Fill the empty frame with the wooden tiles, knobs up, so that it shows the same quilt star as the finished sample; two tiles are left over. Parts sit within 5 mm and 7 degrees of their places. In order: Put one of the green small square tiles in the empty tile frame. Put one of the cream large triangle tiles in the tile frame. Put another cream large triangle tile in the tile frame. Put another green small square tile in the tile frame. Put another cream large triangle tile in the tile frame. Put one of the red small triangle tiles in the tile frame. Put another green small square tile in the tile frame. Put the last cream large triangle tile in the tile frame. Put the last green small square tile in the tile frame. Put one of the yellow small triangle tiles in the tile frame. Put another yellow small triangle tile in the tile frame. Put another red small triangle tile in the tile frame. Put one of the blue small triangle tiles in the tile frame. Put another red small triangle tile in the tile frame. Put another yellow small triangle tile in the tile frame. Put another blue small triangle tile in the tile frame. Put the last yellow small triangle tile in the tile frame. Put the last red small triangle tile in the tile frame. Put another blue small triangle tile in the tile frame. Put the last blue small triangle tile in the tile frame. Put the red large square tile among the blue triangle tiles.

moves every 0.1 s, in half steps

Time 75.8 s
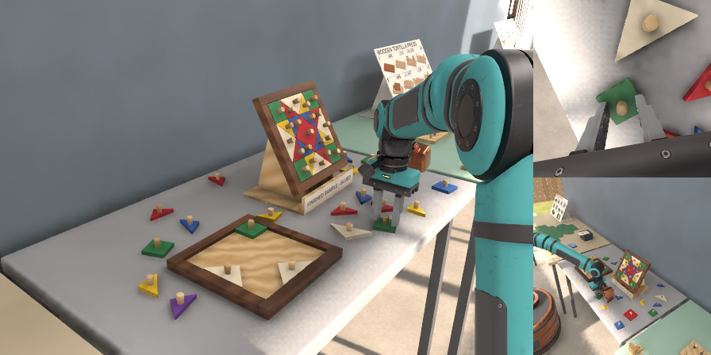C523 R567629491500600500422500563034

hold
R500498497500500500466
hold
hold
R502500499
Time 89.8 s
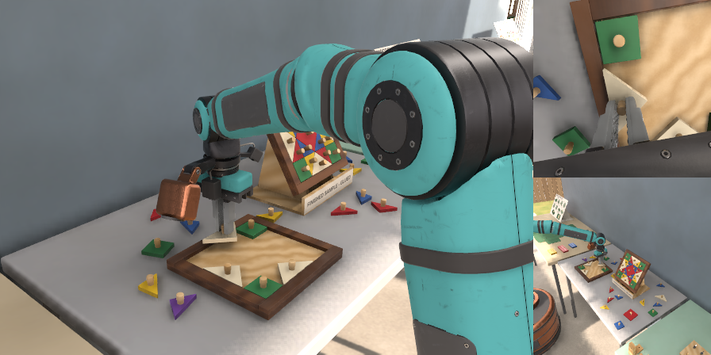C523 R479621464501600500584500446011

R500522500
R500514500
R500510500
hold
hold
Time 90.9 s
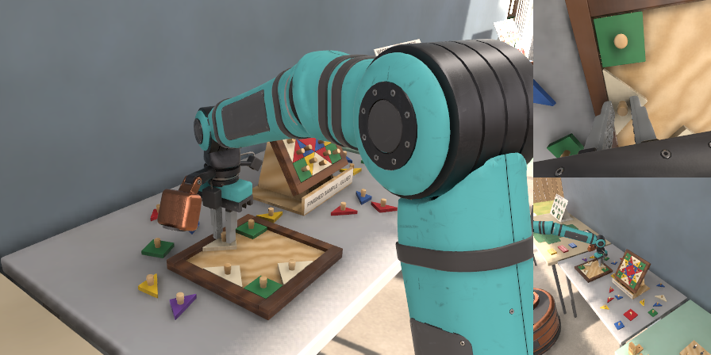C523 R479625465500600500584500446021

R501466497
R499450503500500500512
R497448514500498500500
R493458533502494499500
R484466557503490498500
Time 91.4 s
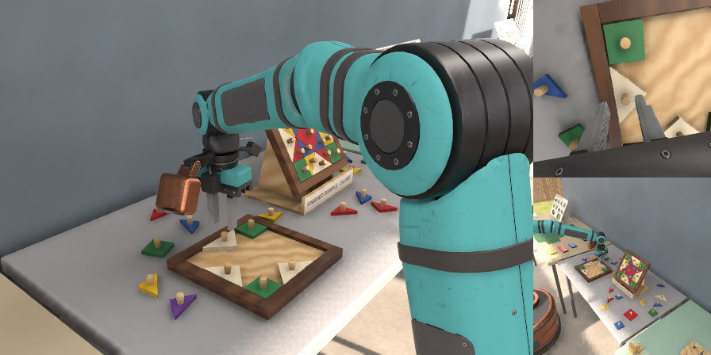C523 R478617467500600501585500447033

R475474581505486497500
R470480605507484496500
R466488621509482495500
R466492630509480495500
R467496634510480497500
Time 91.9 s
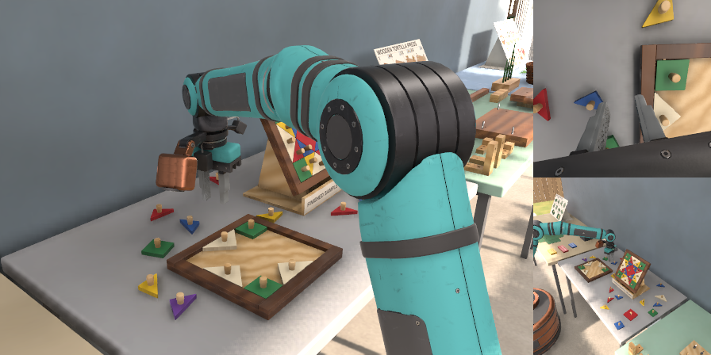C523 R472613488503600505590500457033

R471498634510480497500
R475500636510480498500
R481500638511480495500
R488502639511482496500
R495506639511484496500
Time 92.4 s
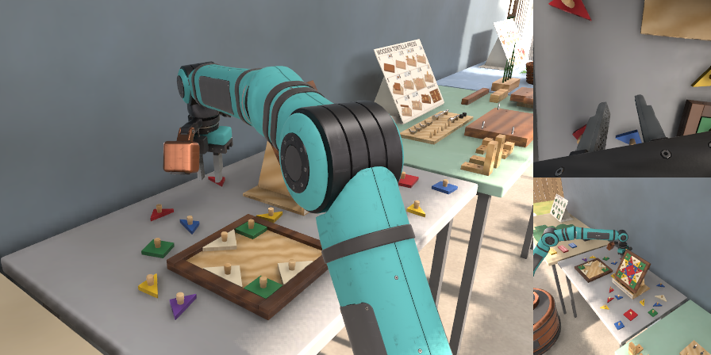C523 R466613516504599511596499471033

R502514638510484499500
R505524636510484499500
R506532629510486499500
R508534615510488498500
R506532591508490498500
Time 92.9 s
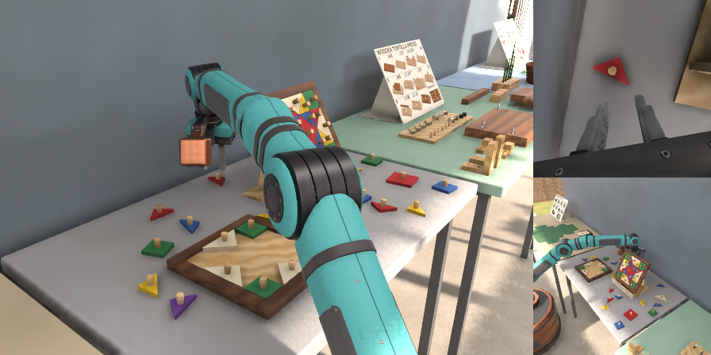C523 R467618544504598518598500481033

R505524564
R505516538504496499500
hold
R503502506
hold
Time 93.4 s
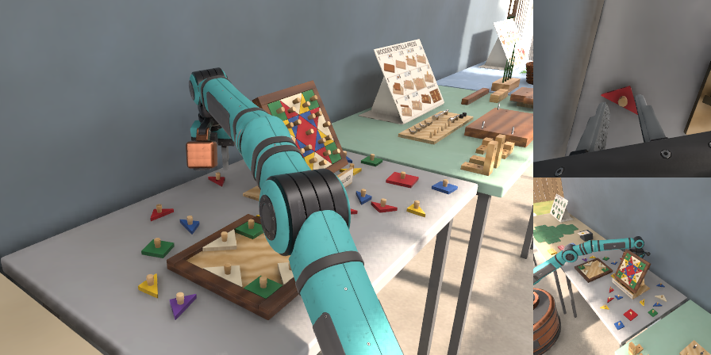C523 R467621553504598520599499484033

hold
hold
R502510500
R502520500
R502530500
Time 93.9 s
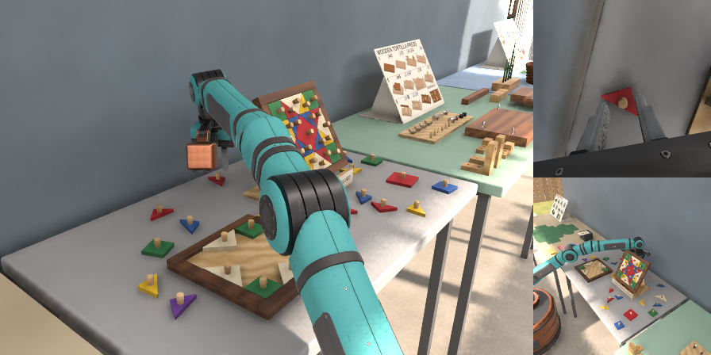C523 R467623553504598520599499484033

R502530498
R502524498
R502516498
R502508498
hold
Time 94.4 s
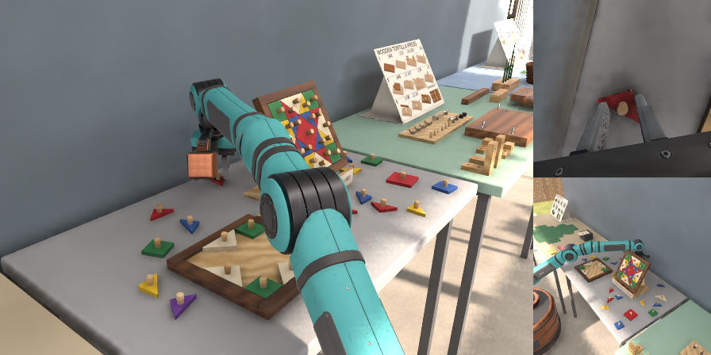C523 R467628553504598520599499484033

hold
R502498498500500502466
hold
hold
hold
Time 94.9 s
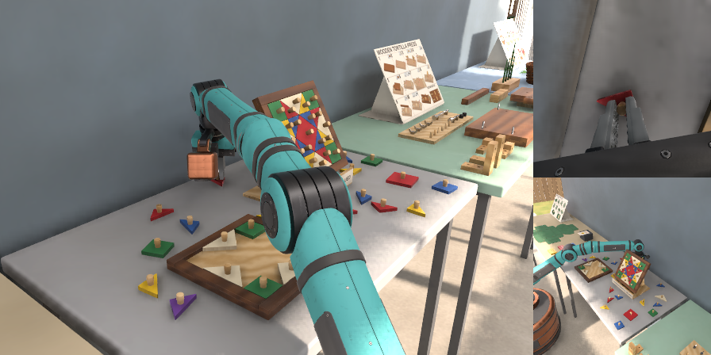C523 R467628553503598520599500484011

R502496500
R502484500
R502470498
R502450487
R501438473500502500500
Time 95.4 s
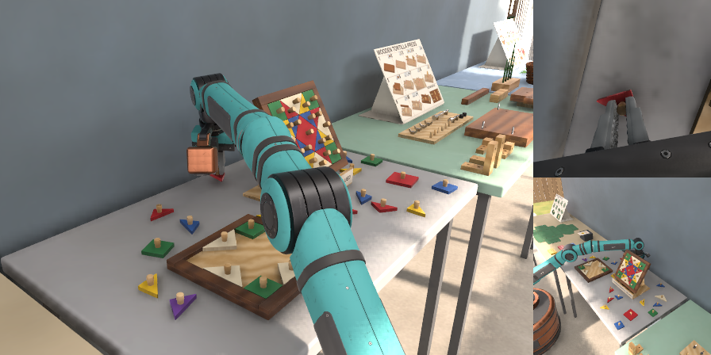C523 R467624552503598520599500484011

R499436449500506500500
R499440427502508500500
R499456398500512500500
R500466380500514500500
R503480366500516500500
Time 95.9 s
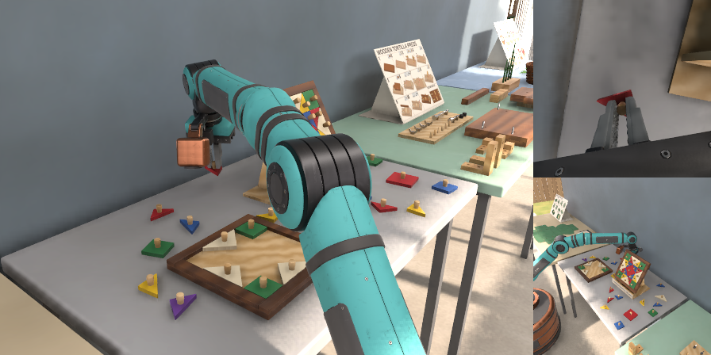C523 R467614535505598521597500477011

R506488363500516500500
R512494360500516500500
R515498360498516501500
R523498362498518501500
R529498363498518501500
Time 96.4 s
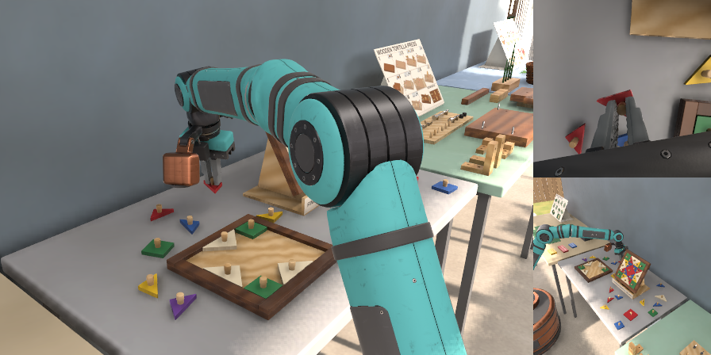C523 R470613507507598520594500465011

R535498365498518501500
R537498364498518501500
R540498367498520501500
R542496368498520501500
R544496368499520498500
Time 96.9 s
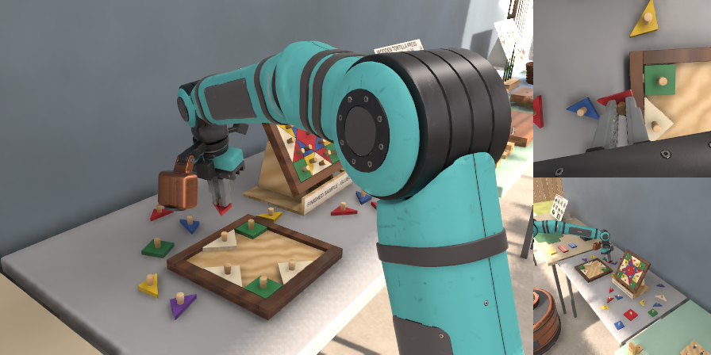C523 R477613480510598519588500453011

R544498367499520498500
R544500368499520498500
R546504368498520501500
R546508369498520501500
R544512371498518501500
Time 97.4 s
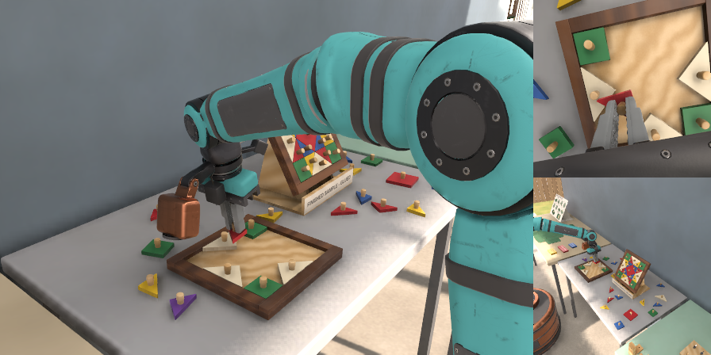C523 R486614453513598517580500441011

R540512383498516501500
R536512400498514501500
R527510426498512501500
R520508449
R510506472
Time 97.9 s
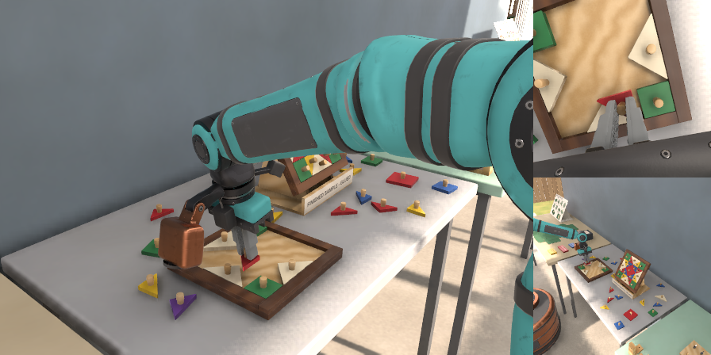C523 R492617436514598516575500434011

R505502487499502499500
hold
hold
hold
R501510499
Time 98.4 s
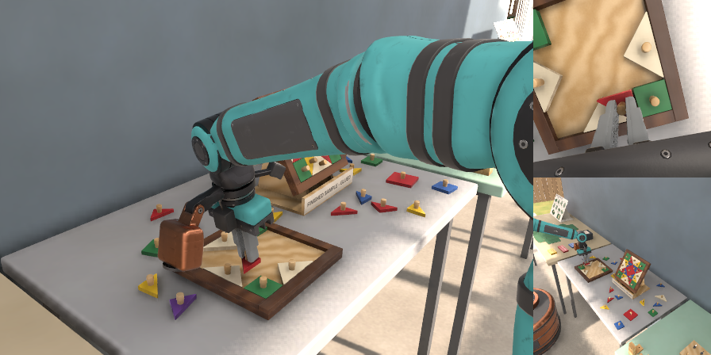C523 R492617435514598515575499433011

R503522500
R504534499
R503536497
R500530494
R499522490
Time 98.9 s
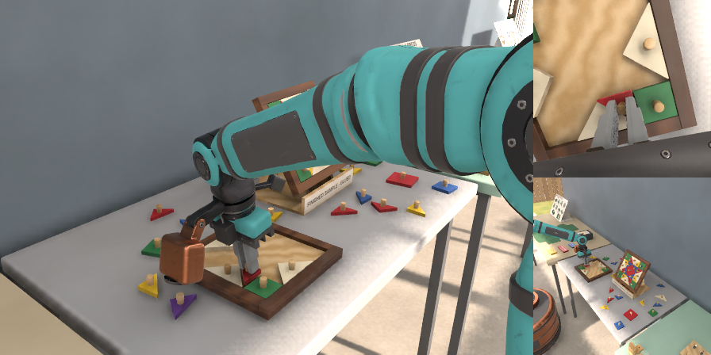C523 R492623435514598515575499433011

R499516490
R500512494
hold
hold
hold
R501502499501500501510
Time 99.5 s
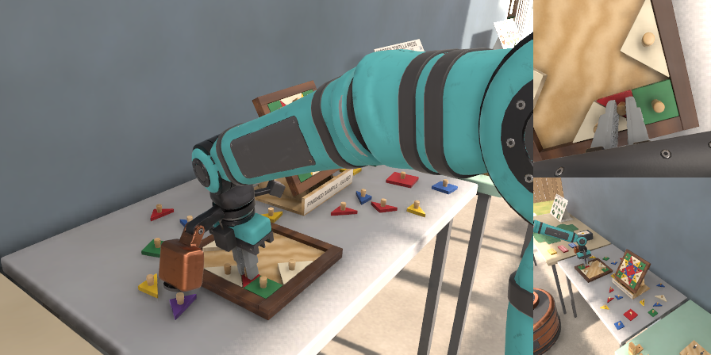C523 R492625434514598515575499433011

hold
hold
hold
R501492499
R501478499
R501462499
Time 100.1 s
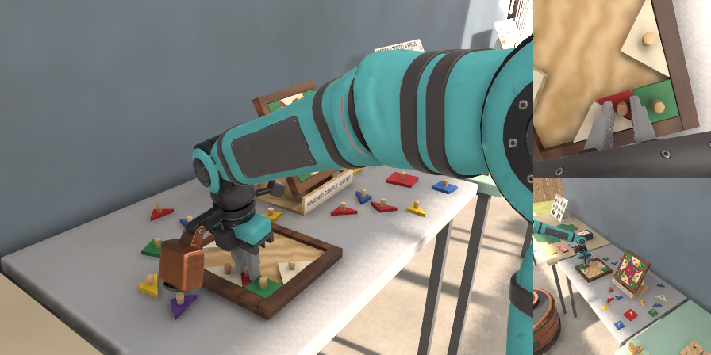C523 R492624434514598516575500433021

R501450499
R501446499500500500512
R502450496
R501460499
R501476499
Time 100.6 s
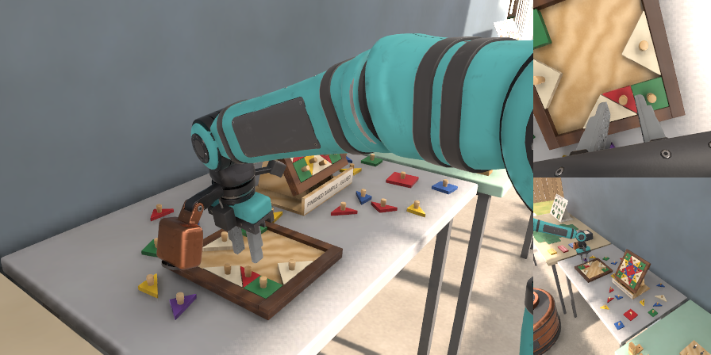C523 R492614434514598516575500433033

R501490499
hold
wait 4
R500500497
hold
R500500494 B500499500
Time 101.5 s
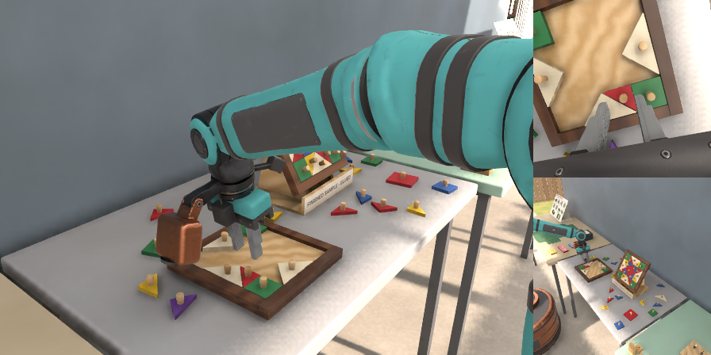C523 R492613434514598516575500433033

R500498494 B499498499
R499498493
R499498493 B499498499
R496500490 B499498500
R497500491500498500500 B499497499
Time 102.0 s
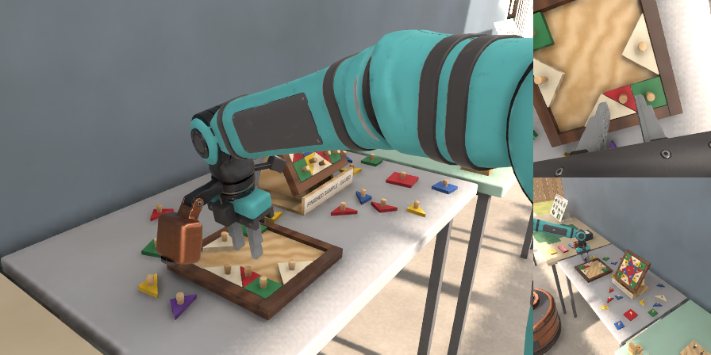C523 R492613434514598516574500433033

R496500490 B499497499
R496498490 B499496499
R495498488 B499496499
R493498487 B499496498
R494500484 B498496498
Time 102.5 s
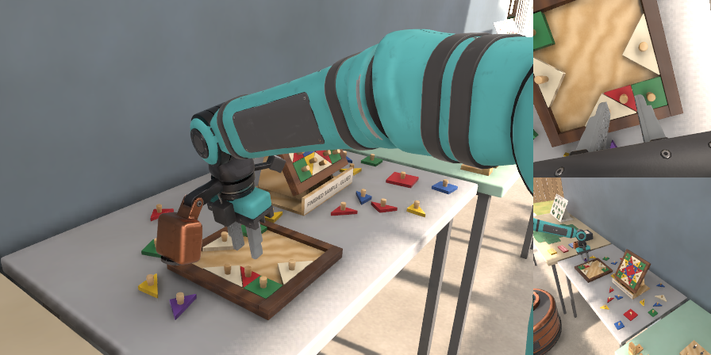C523 R492613434514598516575500433033

R494500484 B498495498
R494500484 B498495499
R491498484500498500500 B498494498
R491498481 B498494498
R491498481 B498494498
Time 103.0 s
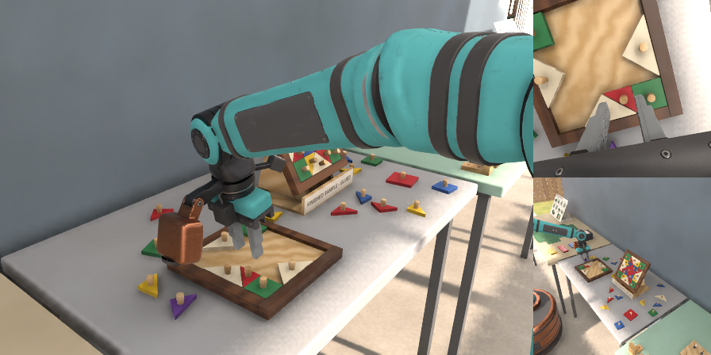C523 R492613434514598516575500434033

R490500480 B498494498
R490500480 B497493498
R489500480 B497493498
R488498478500498500500 B497492498
R487498477 B497492497
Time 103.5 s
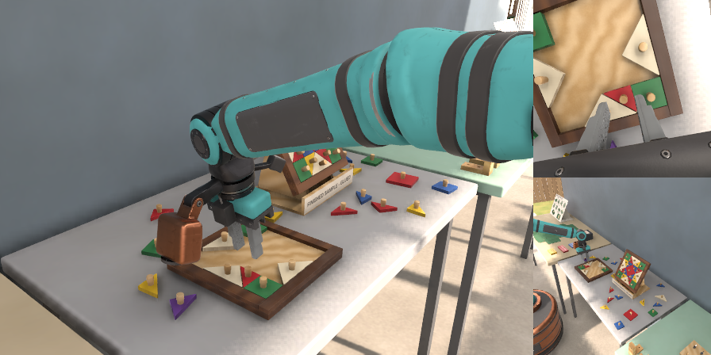C523 R492613434514598516575500433033

R487500474 B497492497
R487500474 B497492497
R487500474500498500500 B497491497
R484498474 B497491497
R485498473 B497491497
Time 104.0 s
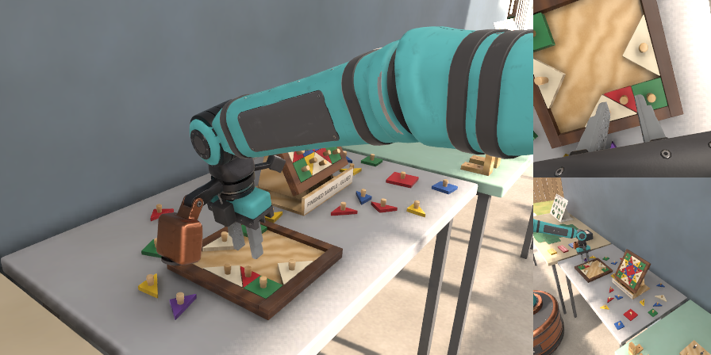C523 R492613434515598516575499433033

R484498471500498503500 B497491497
R484500471 B496490496
R483500470 B496490496
R483500470500498500500 B496489497
R483500467 B496489497
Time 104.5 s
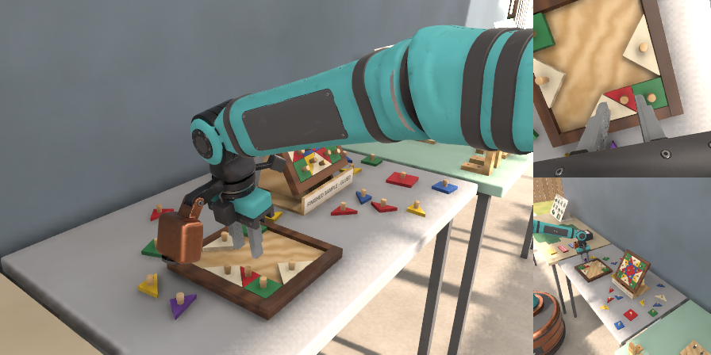C523 R492613434514598516575500433033

R482500465500498500500 B496489496
R482498465500498500500 B496489496
R480498467 B496488496
R480498467500498500500 B495488496
R480500464 B495488496
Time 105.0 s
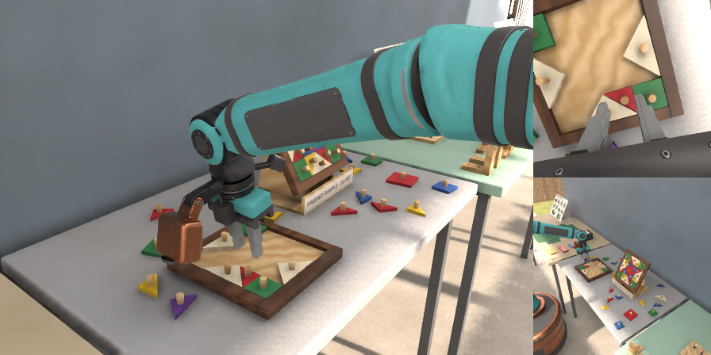C523 R492613434514598516574500433033

R479500462499498501500 B495488496
R477500461 B496487496
R479500462500498500500 B496487496
R477500461500496500500 B495487496
R479500460 B495487495
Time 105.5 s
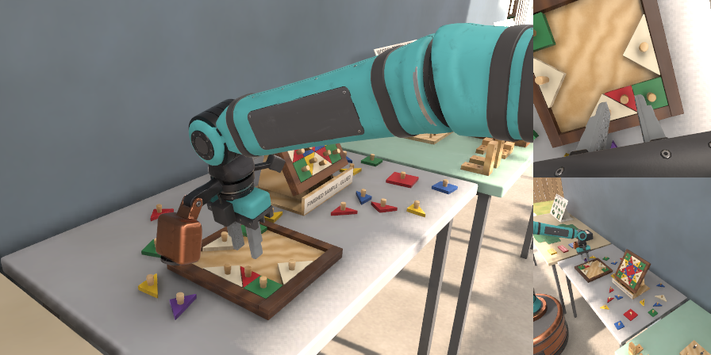C523 R492613434514598516575500434033

R478498458 B495486495
R476498459 B495486495
R476498459500498500500 B495486495
R476500459 B495486495
R475500458499496501500 B495486495
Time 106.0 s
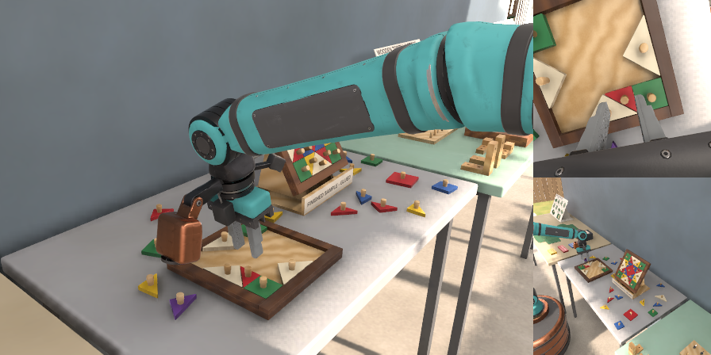C523 R492613434515598516574500433033

R476500457 B494485495
R475500455499496501500 B494485495
R475500455 B494485495
R475500455500498500500 B495485495
R475500455500498500500 B494484495
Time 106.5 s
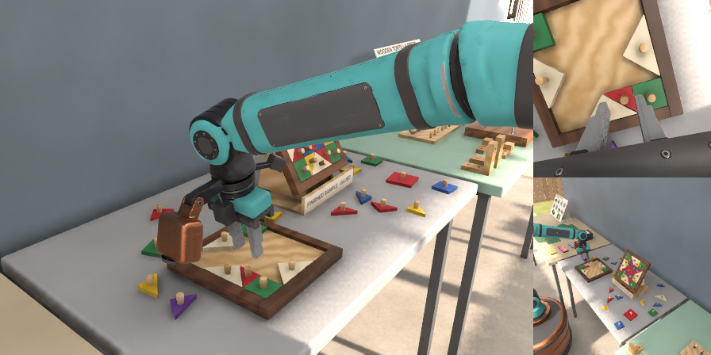C523 R492613434514598516575500433033

R474500454 B494484495
R472500452500496500500 B494484495
R472500452 B495484495
R472500452 B494484495
R472498452499498501500 B494484494
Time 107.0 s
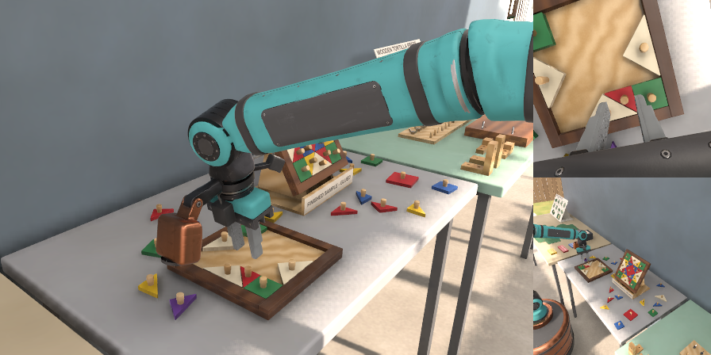C523 R492613434515598516575500434033

R472498452 B494484494
R472500452499496501500 B494483494
R471500451 B494483495
R471500451 B493483495
R471500451500498500500 B494483494
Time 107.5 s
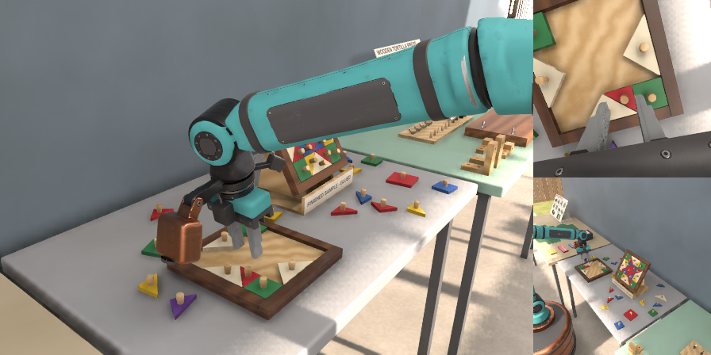C523 R492613434514598516575500433033

R471500451500498500500 B494483494
R471500451500496500500 B494483494
R469500449 B493483494
R471498448499496501500 B493483494
R471500448 B493483494
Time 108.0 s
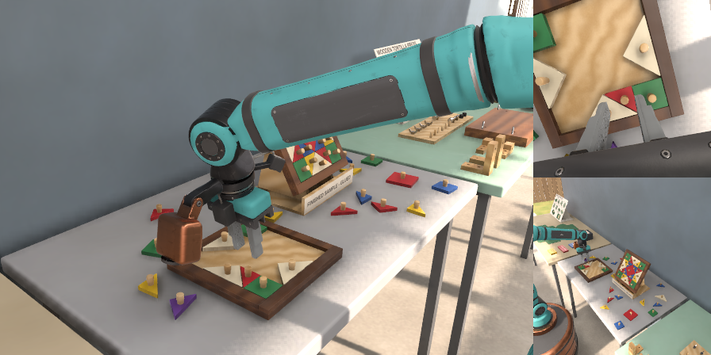C523 R492613434515598516575500433033

R471500448499496501500 B494482494
R469500449 B494482494
R468500448500496500500 B494482494
R468498448 B493483494
R471500448 B493482494
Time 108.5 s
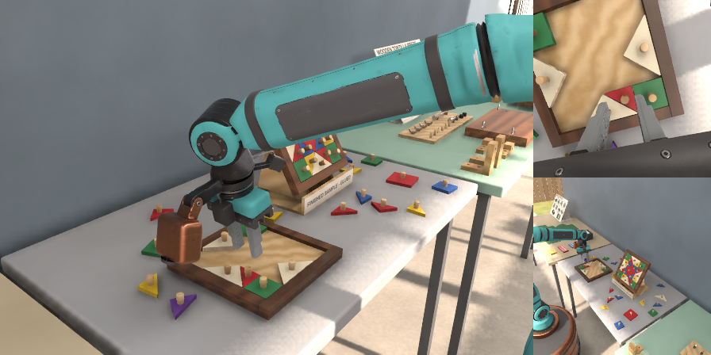C523 R492613434515598516575500434033

R471500448499498501500 B493482494
R471500448499496501500 B493482494
R469500447 B494482494
R468500448500496500500 B494482494
R468500448 B493482494
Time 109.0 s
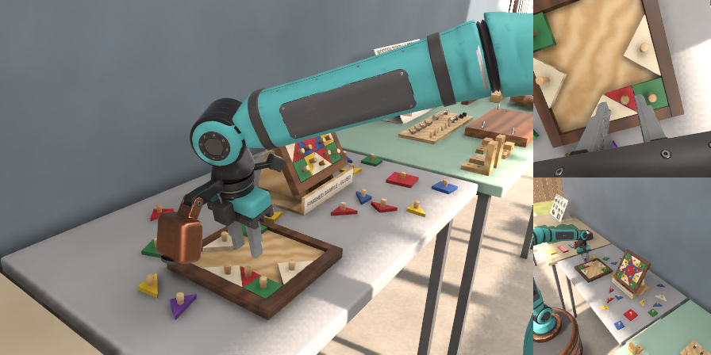C523 R492613434514598516575500434033

R470500446 B493482494
R470498446499496501500 B493482494
R468500448 B494482494
R468498448499496501500 B493482494
R468500448 B493482494
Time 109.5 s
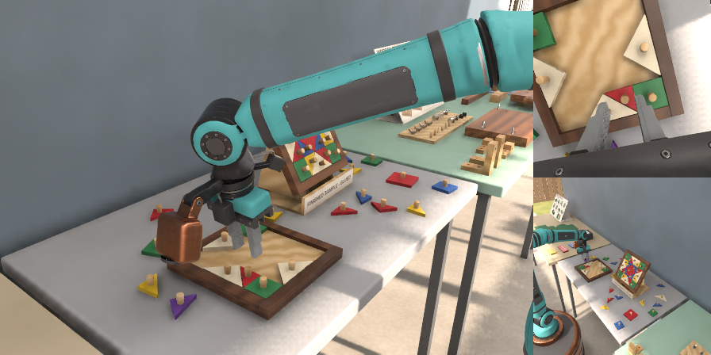C523 R492613434514598516575500434033

R470500446500498500500 B493482494
R470502446500496500500 B494482494
R470500446 B494482494
R468500448 B493482494
R470498449499498501500 B493482494
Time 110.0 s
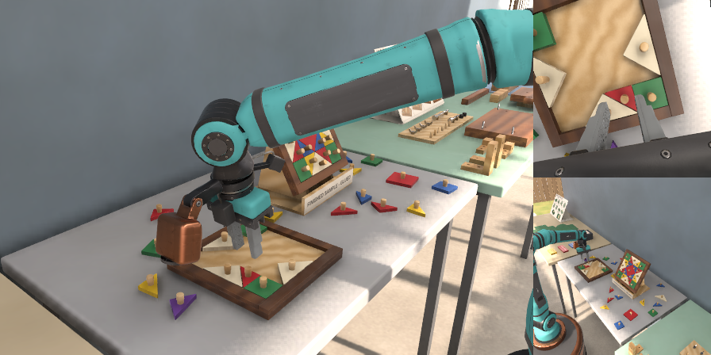C523 R492613434514598516575500433033

R470500449499496501500 B493482494
R471500448 B494482494
R470500446500496500500 B493482494
R470500449 B493483494
R470500449 B493483494
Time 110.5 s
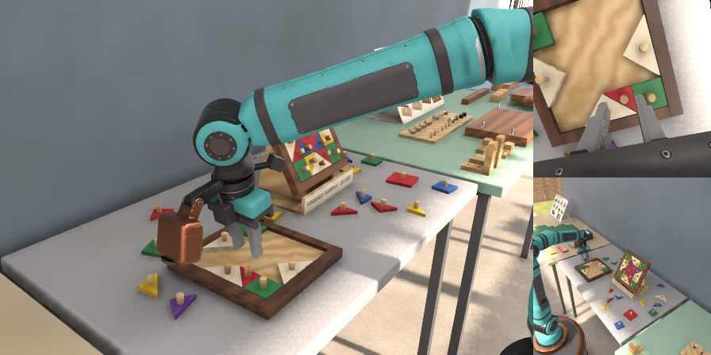C523 R492613434514598516575500434033

R470500449500498500500 B494483494
R470500449500496500500 B494482494
R471500448 B494482494
R471498451499496501500 B494483494
R471500451 B494483495
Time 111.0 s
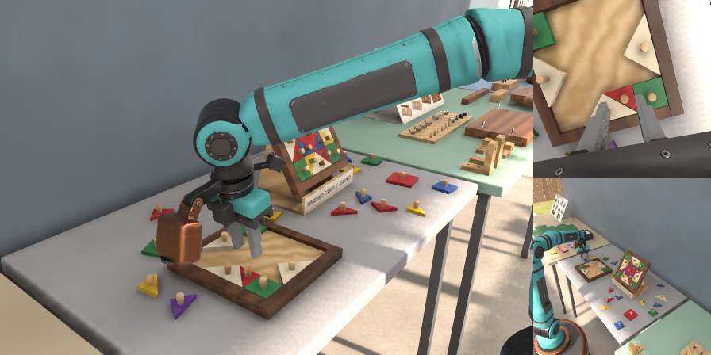C523 R492613434514598516575500434033

R471500451 B493483495
R471500451500498500500 B493483494
R472498449500496500500 B494483494
R472500452 B494484494
R472500452 B494484495
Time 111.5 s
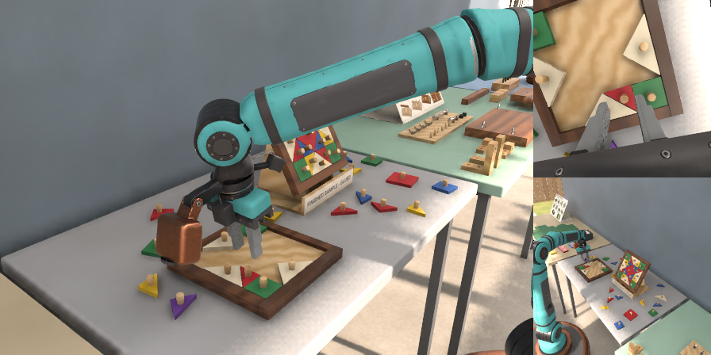C523 R492613434514598516575500434033

R472500455499498501500 B494484495
R472500452 B494483495
R474500454500496500500 B494484494
R474500454 B494484494
R474500454500496500500 B495485495
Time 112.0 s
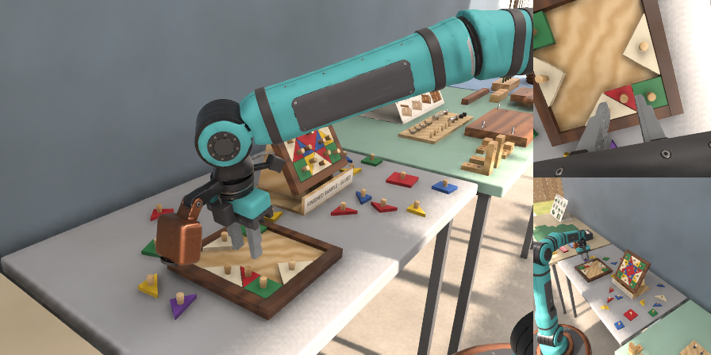C523 R492613434514598516575500434033

R474500456 B494484495
R475498455 B494485495
R475498458499498501500 B494485495
R475500455 B495485495
R476500457500496500500 B495485495
